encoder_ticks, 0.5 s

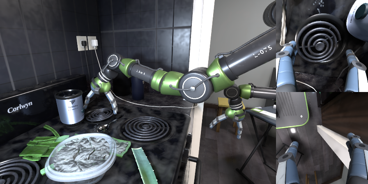R joints -1 -37 128 0 -114 0, 227 -218 761, 29 1 -96, 96 2 29, 126, tips 0 -75 146, 12 74 147, -12 74 147. L joints -12 46 59 -24 -63 -146, 799 119 950, 13 3 -99, 94 32 13, 126, tips 0 75 145, 12 -75 146, -12 -75 147. Torso joints 606. Camera 347 693 1254, 39 -87 -31, -92 -40 -3
2035,1626,3508,2049,750,2050,126,0,-75,146,12,74,147,-12,74,147,1914,2569,2718,1773,1328,381,126,0,75,145,12,-75,146,-12,-75,147,606

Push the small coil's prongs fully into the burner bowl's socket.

2034,1627,3508,2049,750,2050,126,0,-75,146,12,74,147,-12,74,147,1920,2592,2664,1771,1360,390,126,0,76,145,12,-73,147,-12,-73,147,605
